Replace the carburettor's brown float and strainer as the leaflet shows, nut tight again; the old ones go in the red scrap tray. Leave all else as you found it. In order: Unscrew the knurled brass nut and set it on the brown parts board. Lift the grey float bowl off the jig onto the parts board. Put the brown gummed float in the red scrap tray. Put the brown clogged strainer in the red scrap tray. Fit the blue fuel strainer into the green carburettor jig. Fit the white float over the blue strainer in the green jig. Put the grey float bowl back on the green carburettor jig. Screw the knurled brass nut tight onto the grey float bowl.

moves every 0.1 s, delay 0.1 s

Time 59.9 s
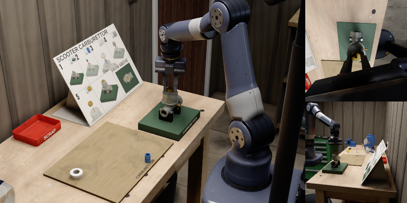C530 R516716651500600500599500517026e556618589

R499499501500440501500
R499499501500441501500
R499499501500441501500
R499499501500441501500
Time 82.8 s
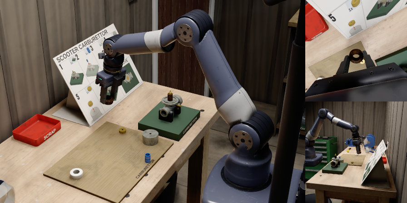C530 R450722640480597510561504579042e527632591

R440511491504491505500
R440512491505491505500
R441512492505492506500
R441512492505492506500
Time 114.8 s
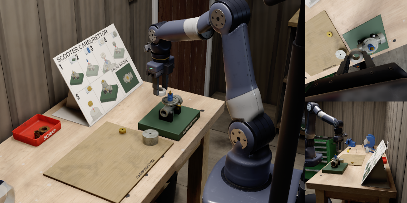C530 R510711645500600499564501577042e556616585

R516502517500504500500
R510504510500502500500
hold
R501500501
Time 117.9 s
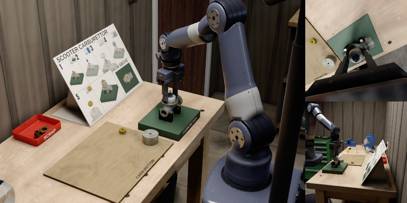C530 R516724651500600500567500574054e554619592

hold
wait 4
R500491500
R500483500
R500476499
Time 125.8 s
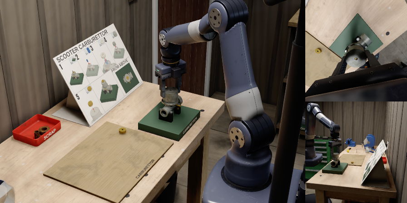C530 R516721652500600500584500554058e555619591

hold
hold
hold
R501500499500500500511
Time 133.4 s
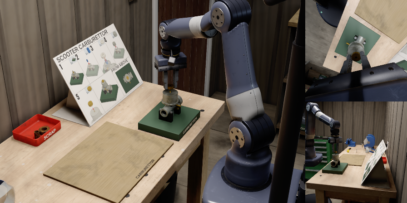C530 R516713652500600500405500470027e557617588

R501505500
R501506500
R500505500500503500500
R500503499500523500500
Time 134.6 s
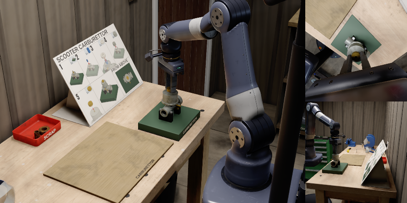C530 R516716652500600500469500595026e556618588

R499500499500555500500
R499500500500555500500
R499500500500555500500
R499500500500554500500
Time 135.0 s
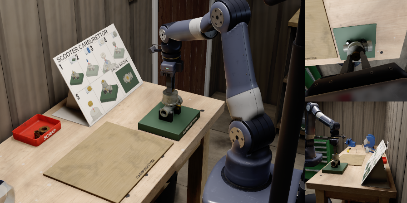C530 R516716652500600500549500587026e556618589

R499500501500555500500
R499500501500555500500
R499500501500555500500
R499500501501555500500
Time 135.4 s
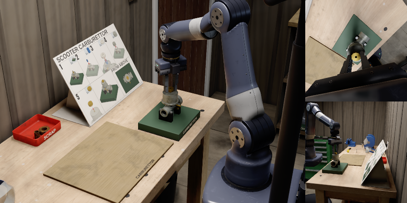C530 R516716651500600499597500524026e556618589

R499500501501555499500
R500500502500555499500
R500500502500554500500
R500500502500555500500
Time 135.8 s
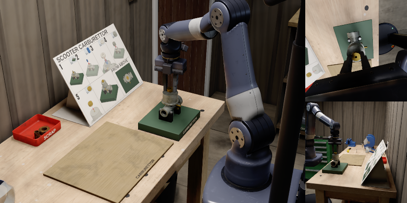C530 R516716651500600500584500446026e556618589

R501500502501556499500
R501500501501555499500
R501500501500555499500
R501500501500555500500
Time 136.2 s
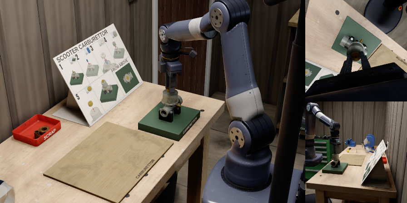C530 R515716652500600500516500401026e556618589

R502500501500554500500
R502500501500554499500
R502500500500551499500
R502500500500533499500
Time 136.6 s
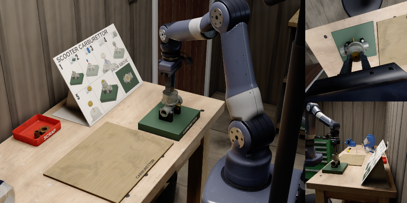C530 R515716652499600500441499420026e556618589

hold
hold
hold
R501500500500500499511
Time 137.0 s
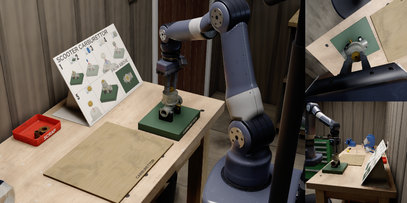C530 R515716652500600500433499426026e556618589

hold
hold
hold
R500499499500486500500
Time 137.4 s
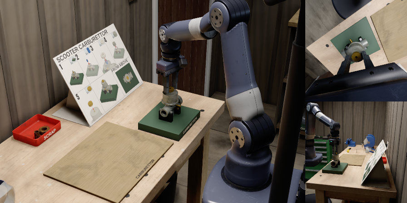C530 R516716652500600500432500426037e556618589

R500499499500463501500
R501500499500447501500
R501500500500442500500
R500500500500441500500
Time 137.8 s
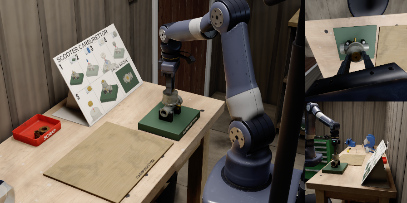C530 R516716652500600500506500400037e556618589

R500500500500441501500
R501499500500441501500
R501499500500441500500
R500500500500441500500
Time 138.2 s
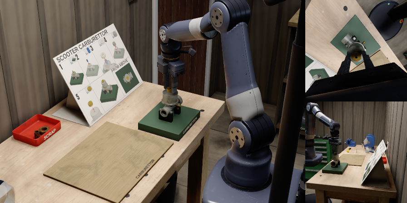C530 R516716652500600500574500433037e556618589

R500500499500441500500
R501499499500441500500
R501499500499441500500
R500500500499442500500
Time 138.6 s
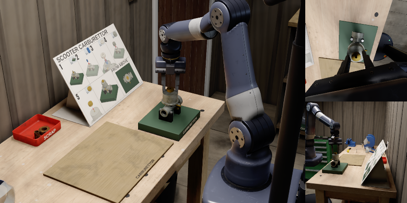C530 R516716652500600500599500515037e556618589

R500500500500441501500
R500500499500441501500
R501499500500440500500
R501500500500441500500
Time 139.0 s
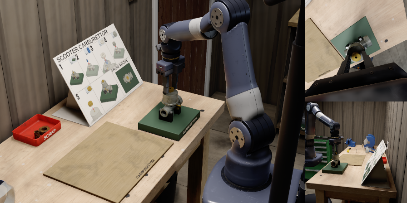C530 R516716652500600500551500586037e556618589

R500500500500441500500
R500500499500441500500
R500499499500441500500
R501499500500441500500
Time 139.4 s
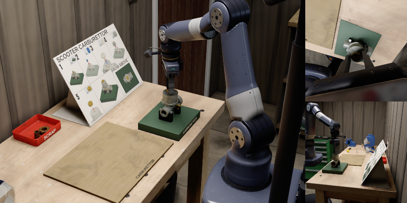C530 R516716652500600500465500594037e556618589

R501499500500441501500
R501500500500440501500
R500500500500441500500
R500500500500441500500
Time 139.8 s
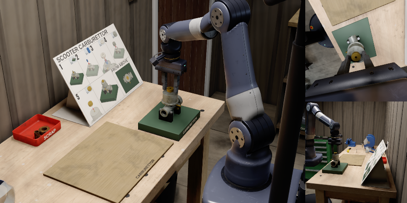C530 R516716652500600500405500532037e556618589

R500500499500442500500
R501499499500454500485
R501499500500478500500
hold
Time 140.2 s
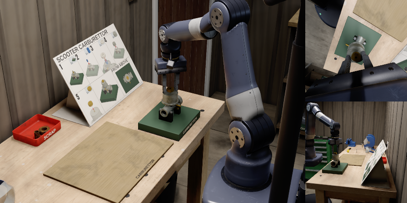C530 R516716652500600500405500470027e556618589

hold
R500500500500500500500
R500500500500500500495
R500500500500513500500
R500500500500537500500
R500500500500553500500
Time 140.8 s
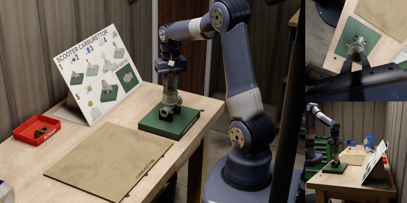C530 R516716652500600500401500484026e556618589

R500500500500558500500
R500500500500559500500
R500500500500559500500
R500500500500559499500
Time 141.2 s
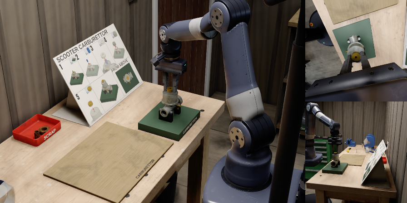C530 R516716652500600500424500565026e556618589

R500500500500559499500
R500500500500559500500
R500500500500559500500
R500500500500560499500
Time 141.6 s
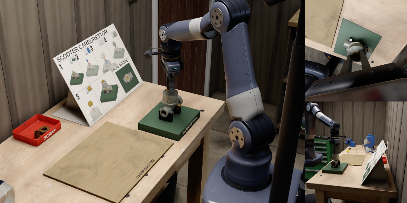C530 R516716652500600500502500600026e556618589

R500500500500559500500
R500500500500559500500
R500500500500559500500
R500500500500559499500
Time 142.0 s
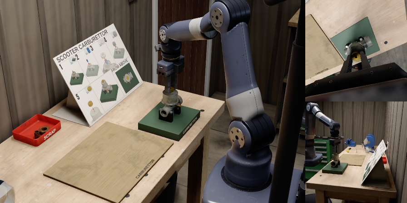C530 R516716652500600500579500561026e556618589

R500500500500558499500
R500500500501559499500
R500500501501560499500
R500500500500560500500
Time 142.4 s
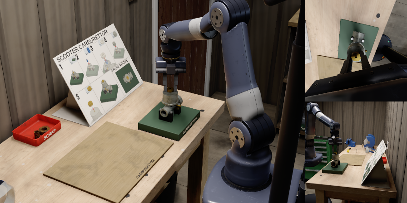C530 R516716652500600500598500478026e556618589

R500500500500560500500
R500500500500559499500
R501500500500559499500
R501500500500560500500
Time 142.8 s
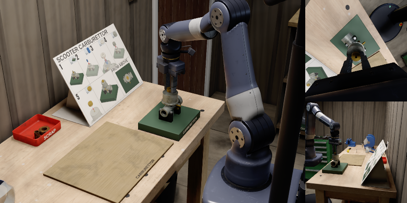C530 R516716652500600500544500410026e556618589

R501500500500559500500
R501500500500559499500
R501500500500559499500
R501500500500546499500
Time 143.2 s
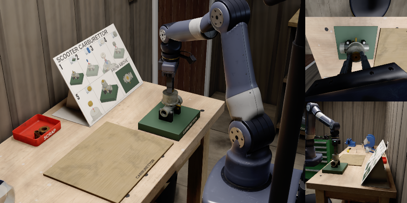C530 R516716652500600500458500409026e556618589

R500500500500522500500
hold
hold
R501500500500500500511
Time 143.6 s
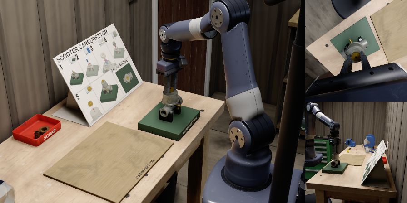C530 R516716652500600500432500426026e556618589

hold
hold
hold
R500500500500495500500
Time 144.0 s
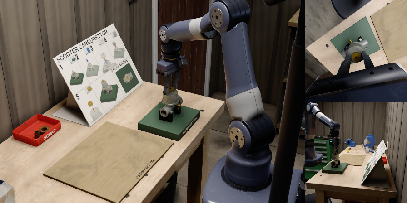C530 R516716652500600500432500426037e556618589

R500500500500475500500
R500499499500453500500
R500499499500443500500
R501500500500442501500
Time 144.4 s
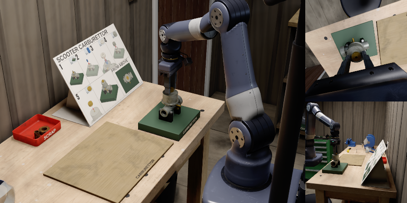C530 R516716652500600500473500404037e556618589

R501500500500441501500
R501499500500440500500
R500499499500441500500
R500500499500441501500
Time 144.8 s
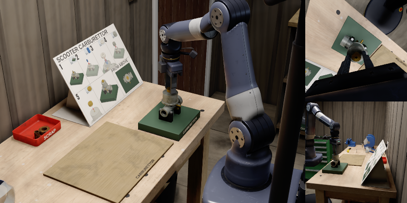C530 R516716652500600500558500418037e556618589

R500500500500441501500
R500500500500441500500
R500500500500441500500
R501499500500441500500
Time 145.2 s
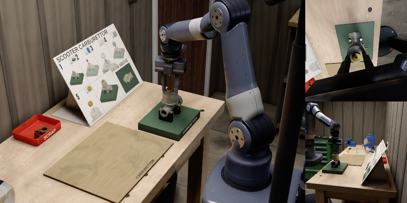C530 R516716652500600500600500493037e556618589

R501499500500441500500
R501499500500441500500
R500500499500441500500
R500500499500442500500
